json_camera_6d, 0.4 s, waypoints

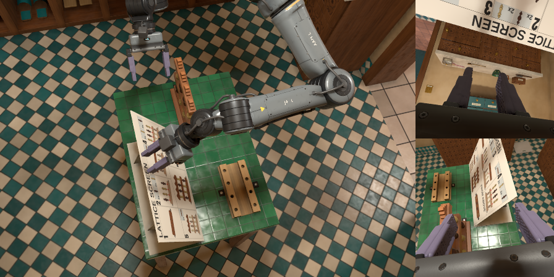R -176 -199 1169, 9 94 34, -95 18 -24, 94. L -158 63 1040, -76 49 43, 38 87 -32, 39. Base. Camera 2156, 8 -38 -92
{"right": {"position": [-0.176, -0.199, 1.169], "rotation": [0.288, 0.303, -0.909, -0.953, 0.182, -0.241], "gripper": 0.094}, "left": {"position": [-0.158, 0.063, 1.040], "rotation": [0.531, 0.079, 0.844, 0.381, 0.867, -0.321], "gripper": 0.039}, "base": [0.000, 0.000, 0.000]}

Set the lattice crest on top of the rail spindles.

{"done": true}
